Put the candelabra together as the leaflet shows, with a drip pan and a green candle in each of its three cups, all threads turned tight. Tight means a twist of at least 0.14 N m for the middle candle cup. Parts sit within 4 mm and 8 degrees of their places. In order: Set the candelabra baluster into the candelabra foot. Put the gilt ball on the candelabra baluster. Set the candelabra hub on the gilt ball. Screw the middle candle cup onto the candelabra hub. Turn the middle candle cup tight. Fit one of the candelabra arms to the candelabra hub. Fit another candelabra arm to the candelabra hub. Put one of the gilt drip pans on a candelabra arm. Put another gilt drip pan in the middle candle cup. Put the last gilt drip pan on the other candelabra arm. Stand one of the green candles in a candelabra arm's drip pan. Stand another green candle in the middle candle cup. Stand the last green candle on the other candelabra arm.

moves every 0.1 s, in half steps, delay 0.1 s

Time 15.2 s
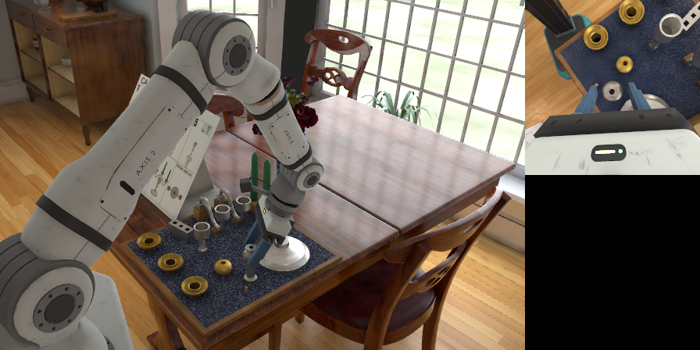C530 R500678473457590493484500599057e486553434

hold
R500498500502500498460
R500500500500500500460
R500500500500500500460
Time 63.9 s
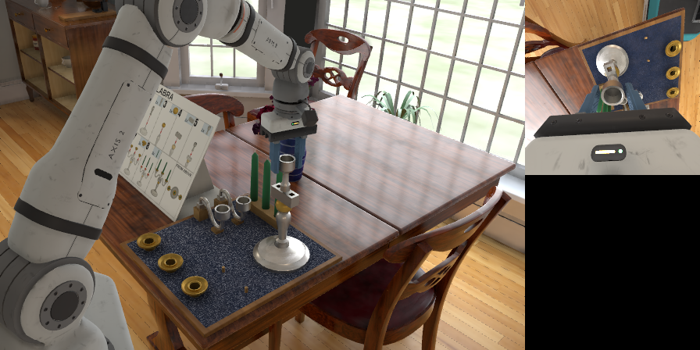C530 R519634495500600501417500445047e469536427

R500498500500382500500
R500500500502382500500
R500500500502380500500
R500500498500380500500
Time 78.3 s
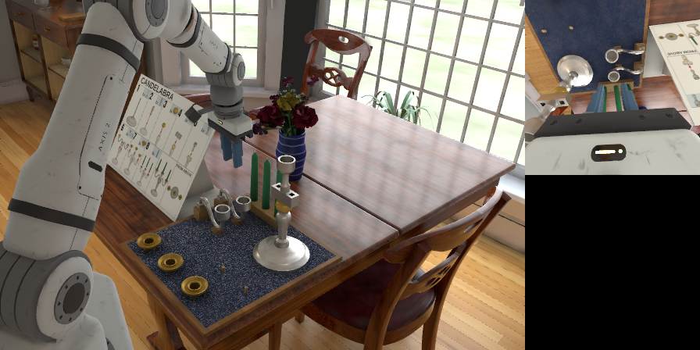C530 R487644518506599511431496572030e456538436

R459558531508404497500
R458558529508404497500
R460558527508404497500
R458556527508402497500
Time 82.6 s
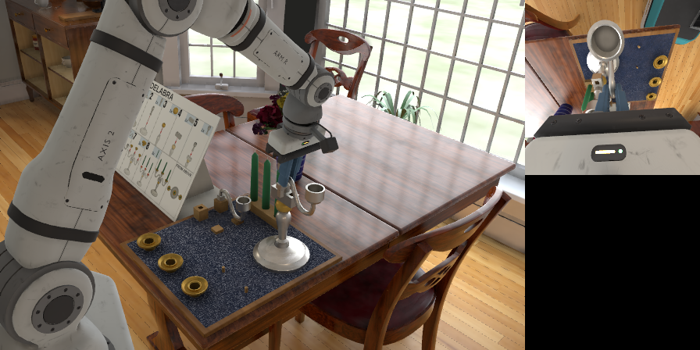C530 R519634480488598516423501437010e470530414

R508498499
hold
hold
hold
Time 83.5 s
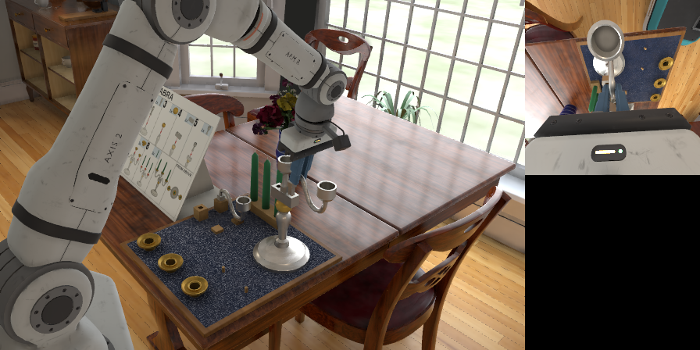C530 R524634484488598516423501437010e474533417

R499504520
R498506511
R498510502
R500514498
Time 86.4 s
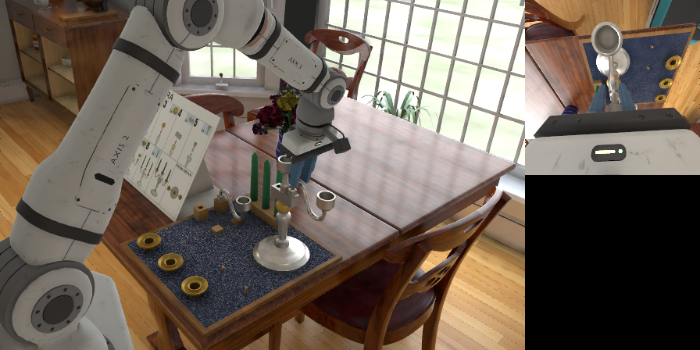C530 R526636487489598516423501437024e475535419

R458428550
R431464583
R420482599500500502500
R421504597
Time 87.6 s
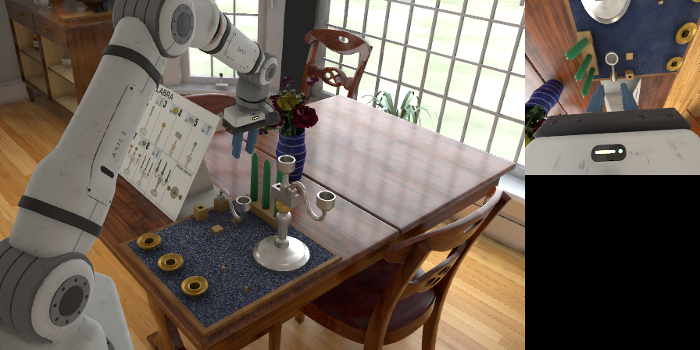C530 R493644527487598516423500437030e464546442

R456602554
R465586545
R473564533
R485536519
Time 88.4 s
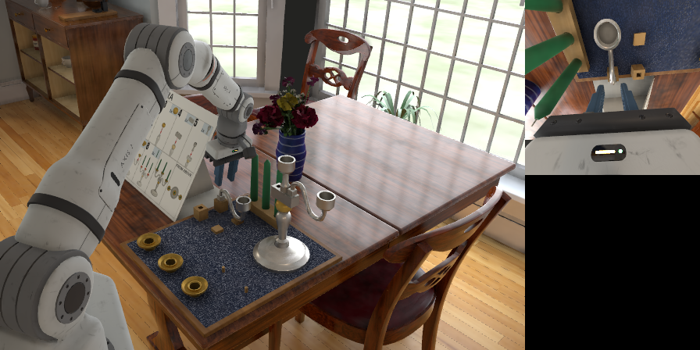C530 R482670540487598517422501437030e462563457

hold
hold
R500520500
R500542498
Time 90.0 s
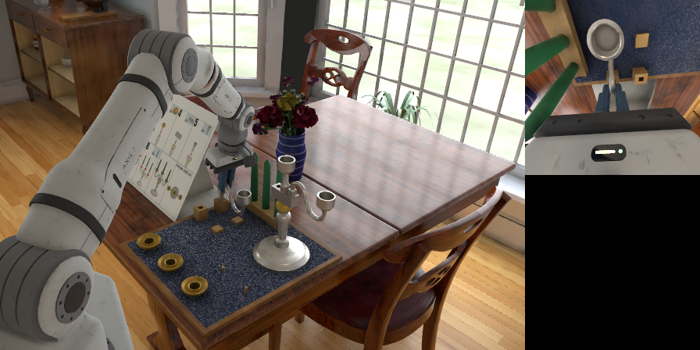C530 R482673540487598517421500439010e463566458

R520434472500584500500
R523442468498592500500
R523450468498598500500
R523450466498598500500
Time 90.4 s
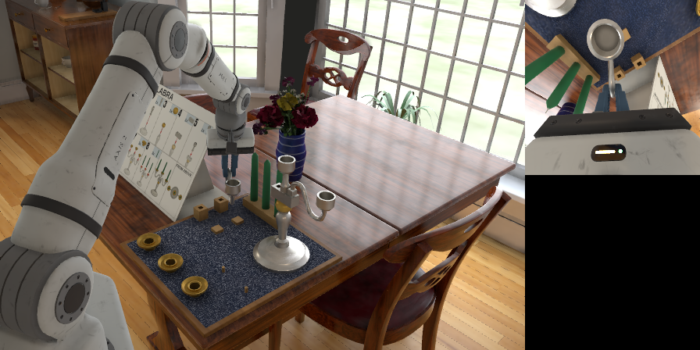C530 R486660535498598522400499492010e460553450

R521450466498598500500
R522450464498598500500
R522454462498600500500
R524454459500600500500
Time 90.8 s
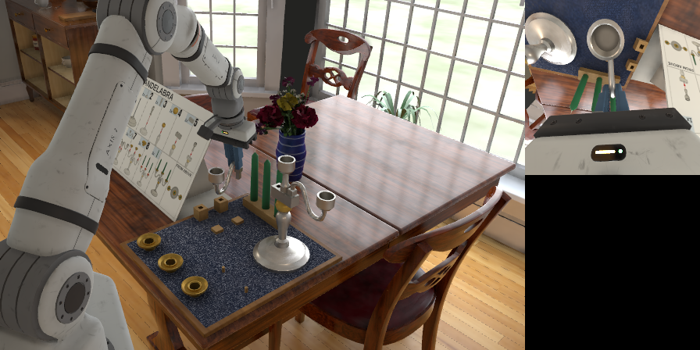C530 R490650528511598518418499557010e457545444

R523458457498598500500
R525460455498598500500
R525464455498598500500
R524466451500598500500
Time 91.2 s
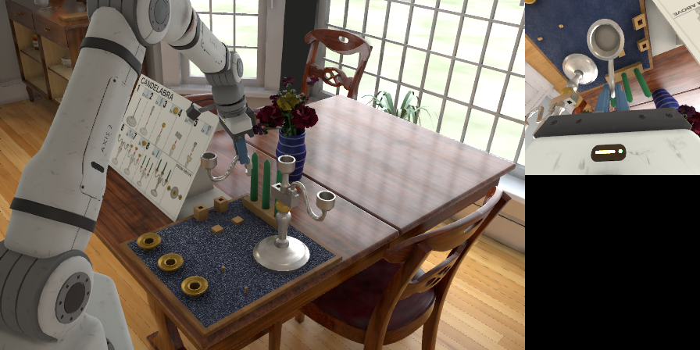C530 R495642519519598507472499596010e456540439

R526470449500598500500
R525474447500598502500
R525478447500598502500
R524480449500592500500
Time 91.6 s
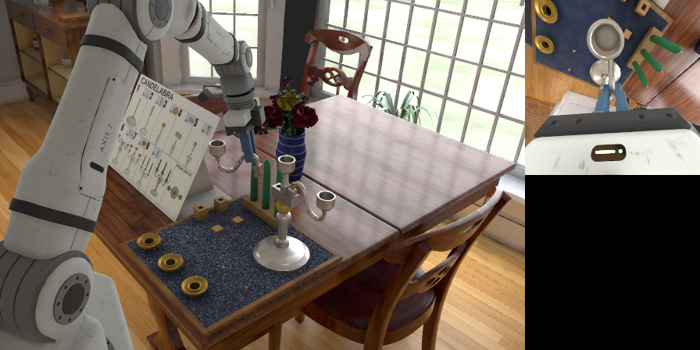C530 R500637509518598494538499592010e457538436

R518484460500572500500
R512488474500550500500
R506494487500528500500
R503496493500514500500
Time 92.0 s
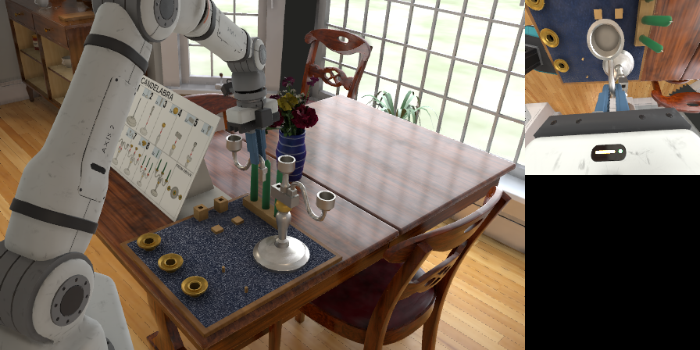C530 R504634501513598486576499565010e460537434

R501498496
hold
hold
hold
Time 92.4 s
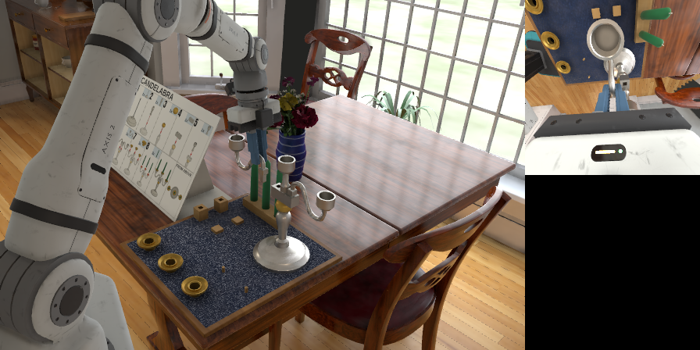C530 R504634501513598486577499563010e460537433

hold
R515502506
R530504509500500502500
R540506507
R537504502
R526502498
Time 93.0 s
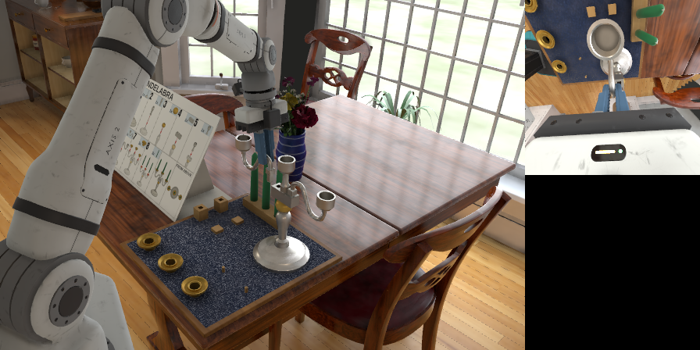C530 R509635502512598486577500563010e463539435

R517504495
R508508497
R504510499
R500512500
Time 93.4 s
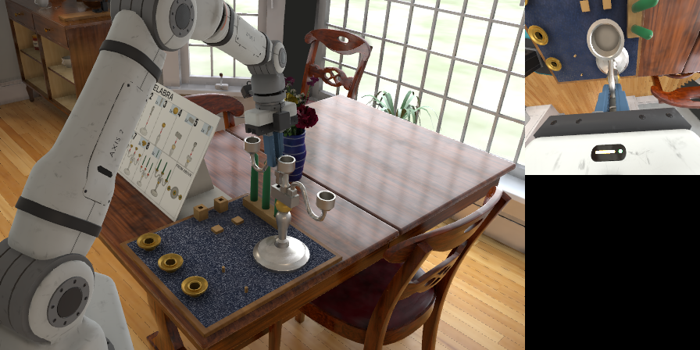C530 R513636502512598486577500563010e465541435

R500514500
hold
R500504500
hold
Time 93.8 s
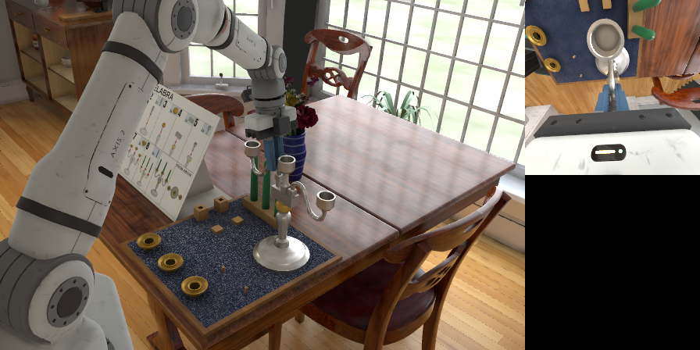C530 R513638502512598486577500563010e466541436

hold
R500506500
R500514500
R500520500
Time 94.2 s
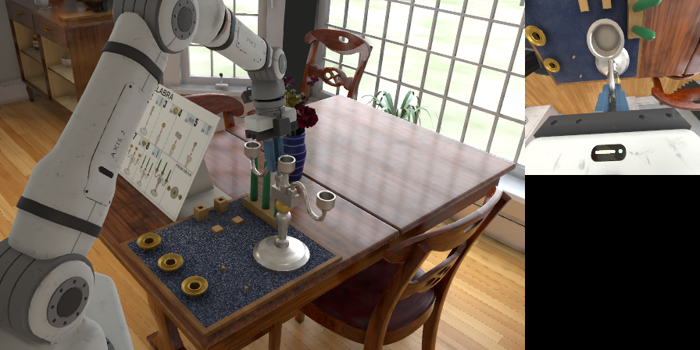C530 R513639502512598486577500563010e466542436

R500520500
hold
R500504500
hold
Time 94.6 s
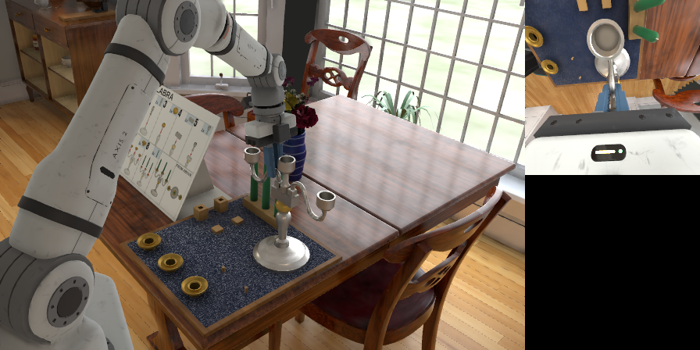C530 R513642502512598486577500563010e466543438

hold
R500502498500500500514
hold
hold
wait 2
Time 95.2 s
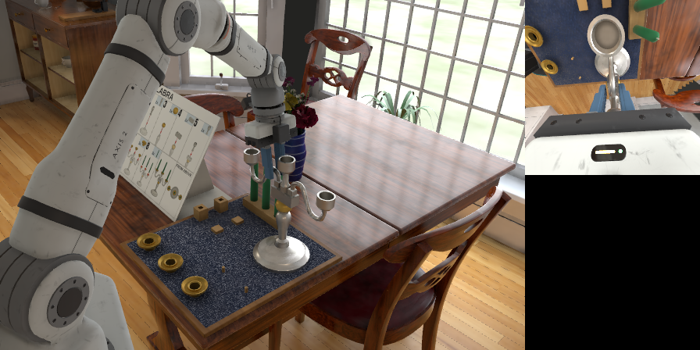C530 R513643502512598486577500563024e466543437

hold
R498484502
R495460507
R487428508500498500540
R478402504500492500540
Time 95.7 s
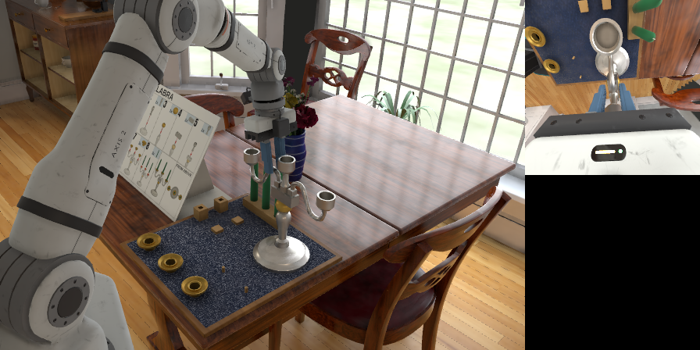C530 R512638503512598486577500563024e466542437

R460416482502478502540
R436466446503456506540
R421518418503440508540
R418548411503432508500
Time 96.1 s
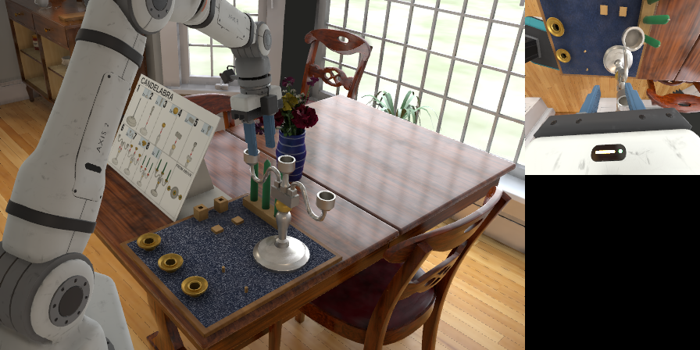C530 R503626496512599490562500578050e459533428

R425566417503428508500
R432582424501428508500
R440596433500430510500
R445604438498430511500
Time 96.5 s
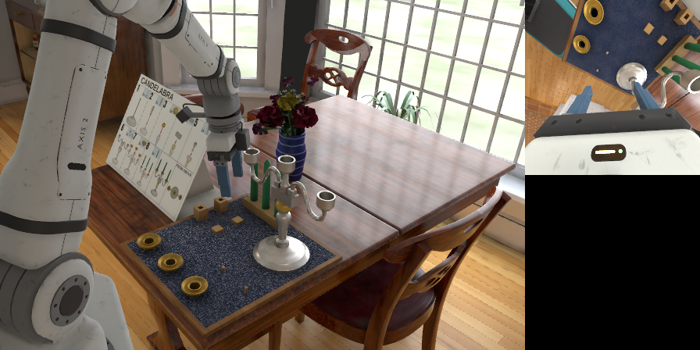C530 R489640480511599498518500598076e451524416

R450610444497432509500
R452612447499432508500
R453612451499434508500
R455610451497436509500
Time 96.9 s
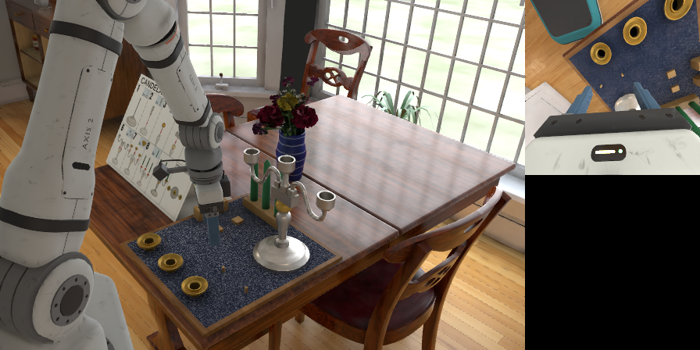C530 R479662469505600501471501596076e453527420

R460594458497444509500
R470568469499458506500
R482540481501474504500
R490520490500486502500
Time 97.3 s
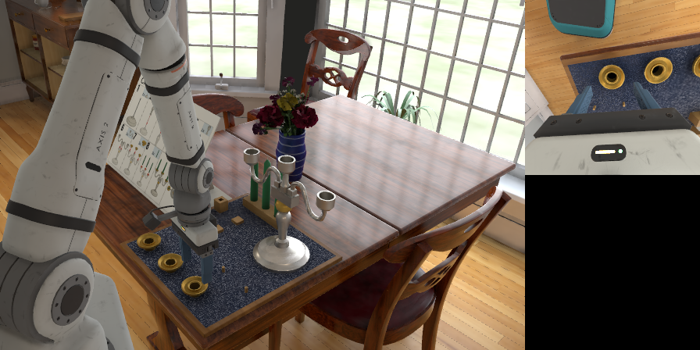C530 R472680462501600501440500580076e457534430

R497510494
hold
R500500500
hold
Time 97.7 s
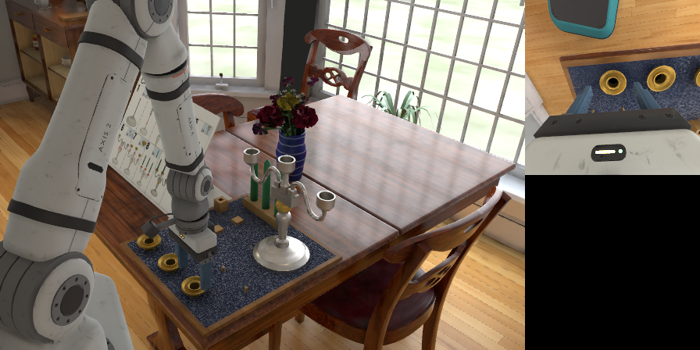C530 R471682461500600501437499577076e458535432

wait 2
R500520500
R500538500
R500548500
R500538500500500500460
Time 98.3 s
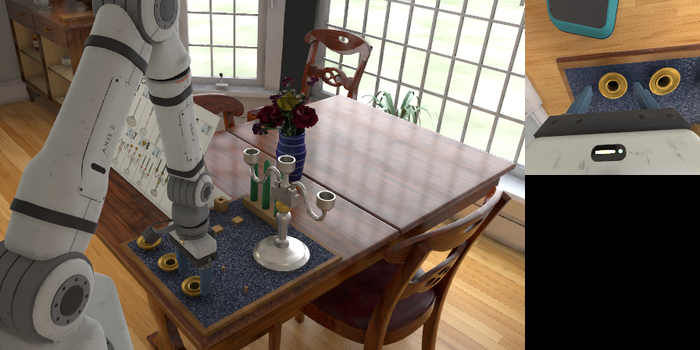C530 R471686461500600501437499577076e459538435

R498522498500500500460
R498508500500500500460
R500500500500500500460
R500500500500500500460
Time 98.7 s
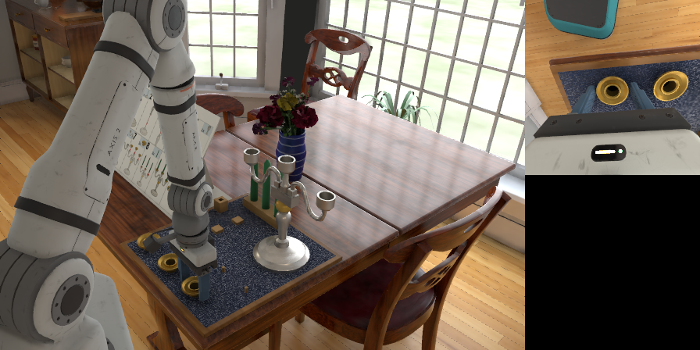C530 R471691461500600501437499577060e461542439

R500500500500500500460
R500496500500500500490
R502476500500500500490
R508448501500500500490
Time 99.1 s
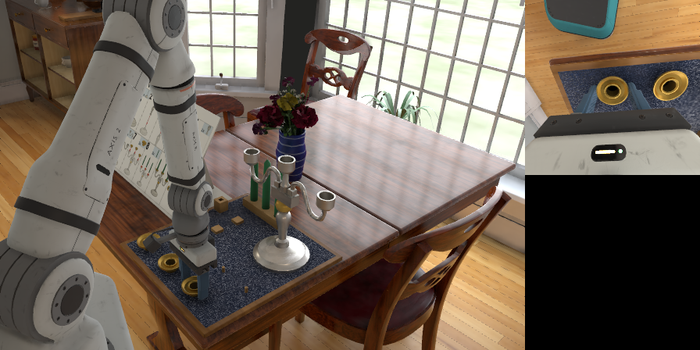C530 R471690461500600501437500577056e461542439

R527420504
R550404506
R564396509
R571394512
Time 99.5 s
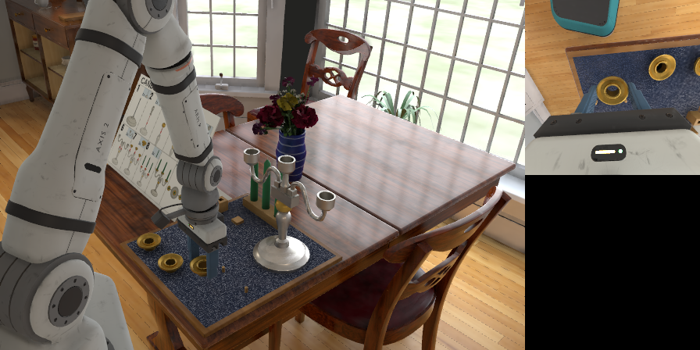C530 R478674462500600501437499577056e459533428

R571394512
R573396512
R575398512
R579402511
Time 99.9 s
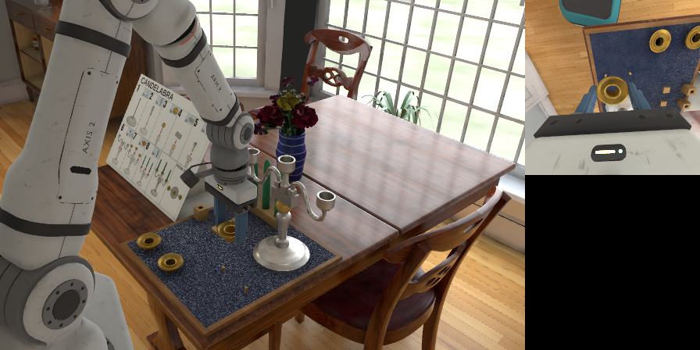C530 R492653464500600501437499577056e457525414

R588408513
R594416514
R602430517
R611444518
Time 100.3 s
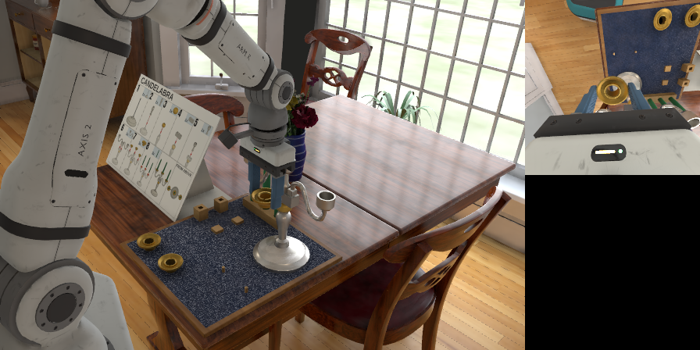C530 R509634467500600501437499577056e459523408

R614460517
R613472517
R588482513
R561486510
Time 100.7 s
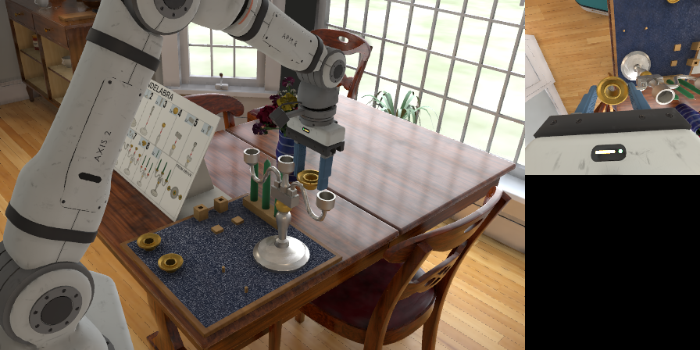C530 R532627470500600501437499577056e469528411

R531492505
R514496502
R504500501
hold
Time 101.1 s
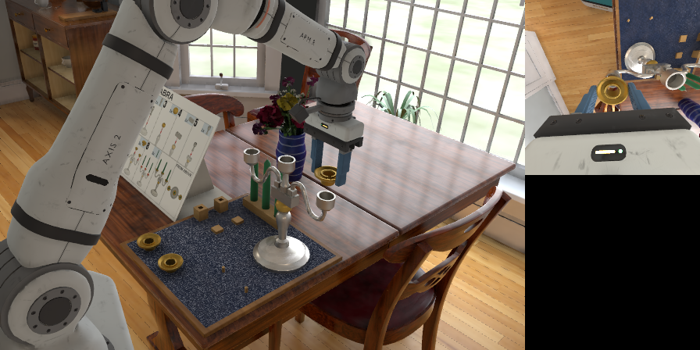C530 R538625471500600501437499577056e474531413

R500498500
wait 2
R500522500504500501500
R500544500507500505500
R500548500
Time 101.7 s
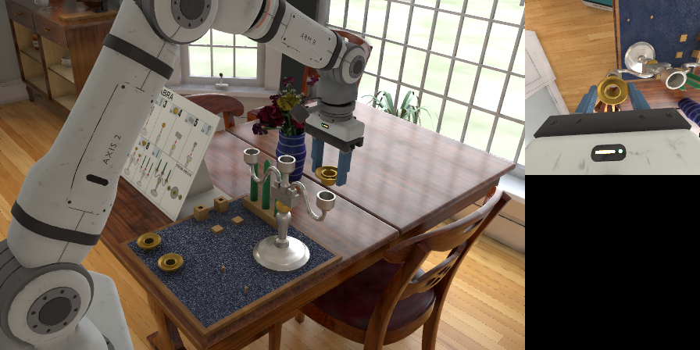C530 R538626471500600502437499577056e474531413

R500536502
R498528500
R498526500
R500516500
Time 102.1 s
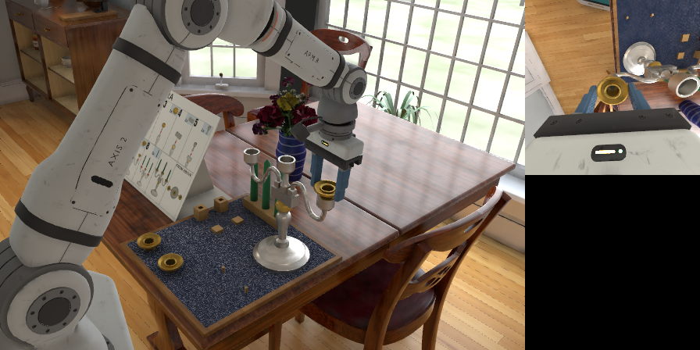C530 R538635471498600504437496577056e477534415

hold
hold
R500500500500500500512
hold
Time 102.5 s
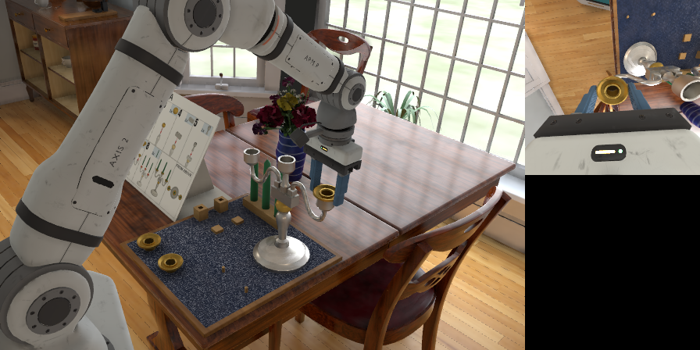C530 R538637471498600504437496577056e478534416

hold
hold
R500496500
R496472499
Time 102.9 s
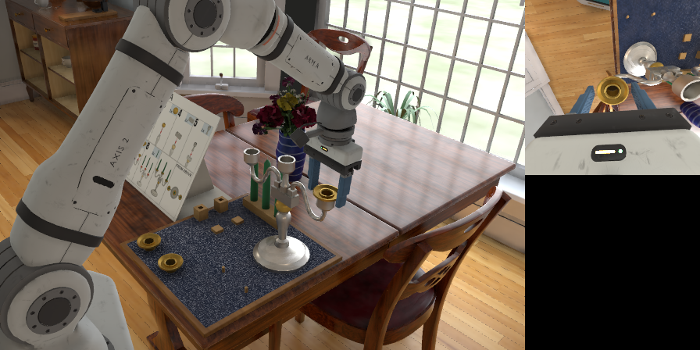C530 R538637472498600504437496577068e478534416

R486450500500500500508
R444460504
R400490509
R371514514
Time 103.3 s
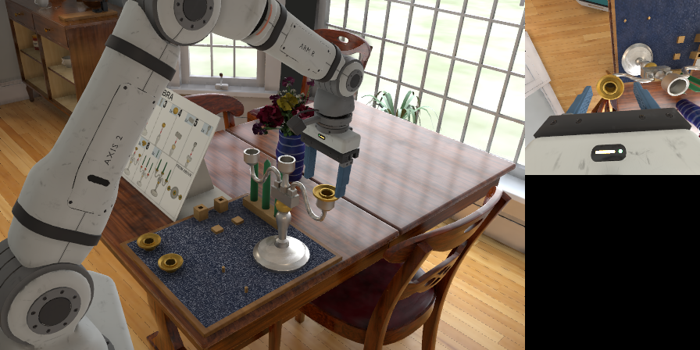C530 R534630472498600504437496577076e473531413

R367524515
R369538514498500498500
R374552513
R379564515
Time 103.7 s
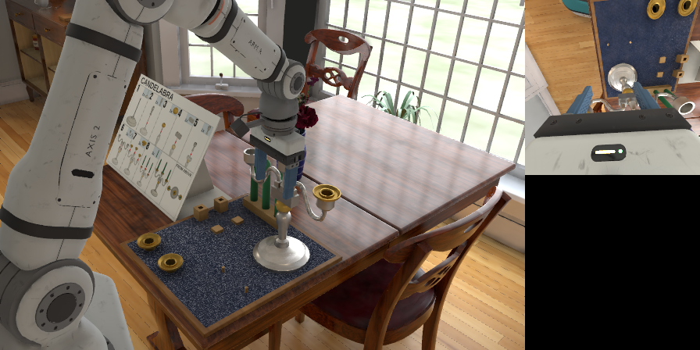C530 R508635474499600503437497577076e461525412

R386574511
R392584510
R398592511498500500500
R404596510
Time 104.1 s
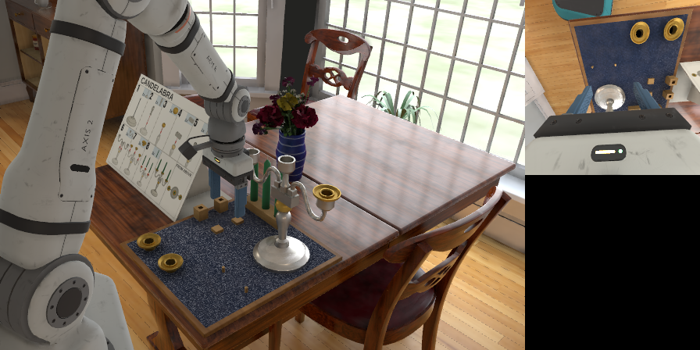C530 R485649477499600503437498577076e454526417

R406600510
R408598510500500500500
R414594509
R432574508
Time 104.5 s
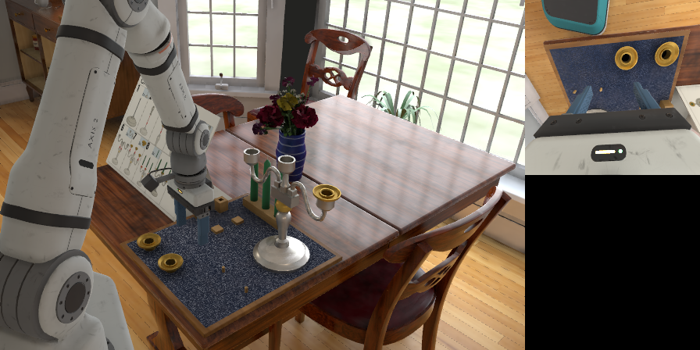C530 R466669479500600501437499577076e450532431

R454550504500500500500
R474526502
R486514502
hold
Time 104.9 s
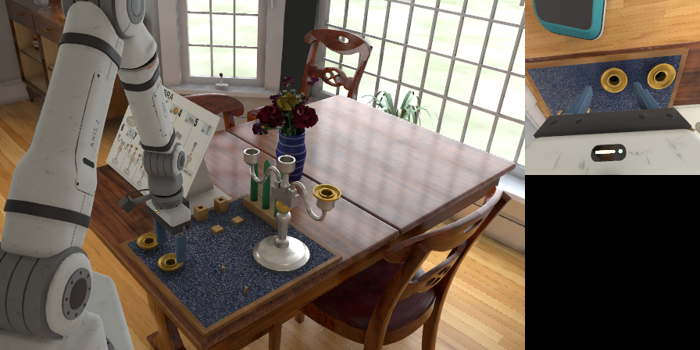C530 R455681480500600501437500577076e447538440

hold
hold
hold
R500520500
R500538500
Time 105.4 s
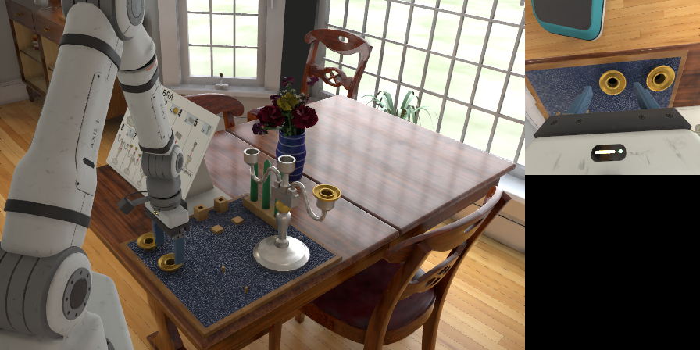C530 R455681480500600501437499577076e446539441

R500548500
R500538500500500500460
R500524498500500500460
R500508500500500500460
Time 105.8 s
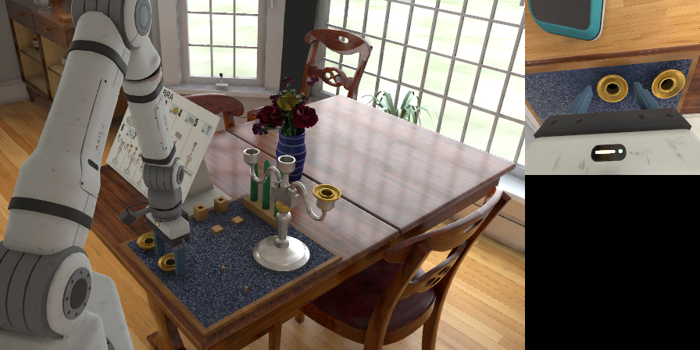C530 R455689480500600501437499577076e448544446

R500500500500500500460
R500498500502500500460
R500500500502500500490
R500496500500500500490
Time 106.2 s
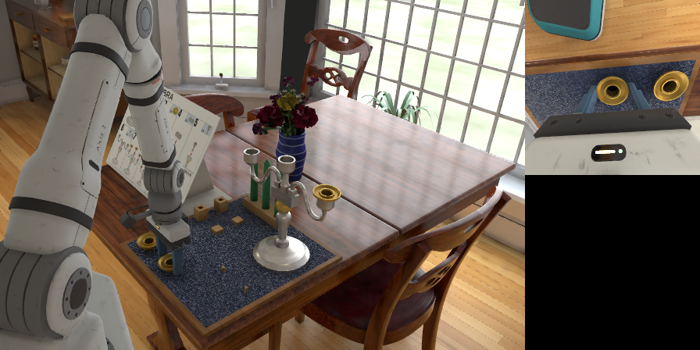C530 R455690480500600501437499577056e448545447

R502474500498500500490
R507444503
R525414506
R544396511
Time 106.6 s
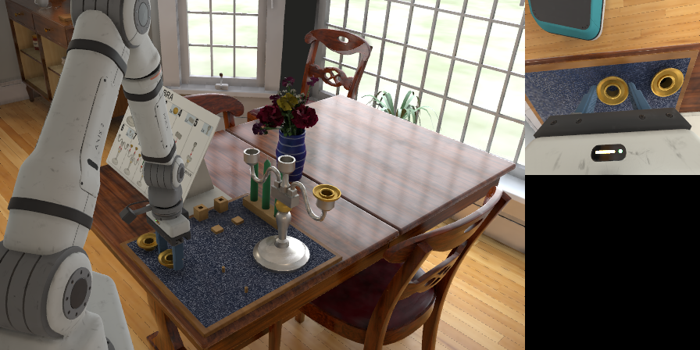C530 R455686480500600501437499577056e447542443

R559386512500500500500
R563384514
R563384514
R564386516
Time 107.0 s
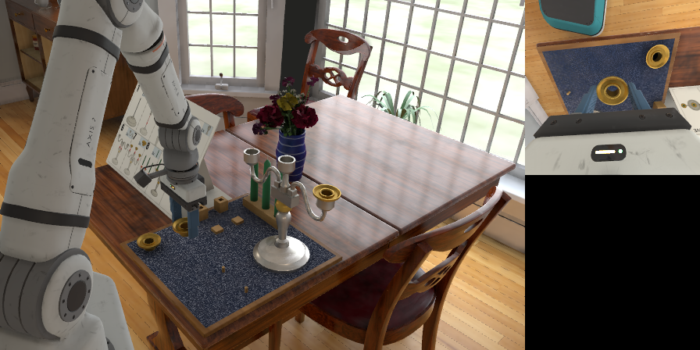C530 R466664482500600501437499577056e449531429

R568388517
R572390518
R578396519
R585402520
